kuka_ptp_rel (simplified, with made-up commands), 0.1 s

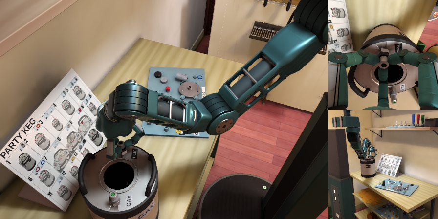R joints -35 42 88 -38 -107 -132, 530 240 1056, 0 0 -100, -85 53 0, 19, tips 0 -18 136, 15 9 137, -15 8 136. Torso joints 743. Base. Camera 321 665 1705, 14 -67 -73, -98 -20 0

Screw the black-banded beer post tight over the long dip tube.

PTP_REL {A1 1.42, A2 -1.24, A3 2.76, A4 7.31, A5 2.65, A6 -9.35}
GRIP(18.3)
